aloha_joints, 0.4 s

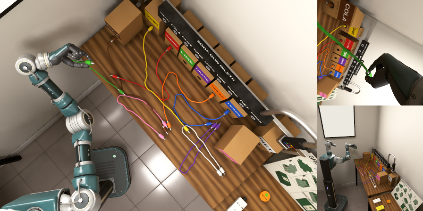R joints 68 -1 -23 65 -68 -114 -29, 615 -249 388, -51 -83 -23, 85 -52 0, 4, tips 15 34 124, 16 60 125, 7 45 63, -10 43 56, -22 42 51. Torso joints 729. Base. Camera 315 -487 1338, 8 -2 -100, -16 -99 1
[1.182, -0.023, -0.410, 1.137, -1.186, -1.981, -0.502, 0.04, 0.015, 0.034, 0.124, 0.016, 0.060, 0.125, 0.007, 0.045, 0.063, -0.010, 0.043, 0.056, -0.022, 0.042, 0.051, 0.729, 0.000, 0.000, 0.000]

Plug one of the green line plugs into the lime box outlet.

[1.319, -0.004, -0.427, 1.195, -1.122, -1.855, -0.750, 0.00, 0.018, 0.060, 0.113, 0.020, 0.034, 0.113, 0.007, 0.045, 0.062, -0.010, 0.043, 0.056, -0.022, 0.042, 0.050, 0.729, 0.000, 0.000, 0.000]
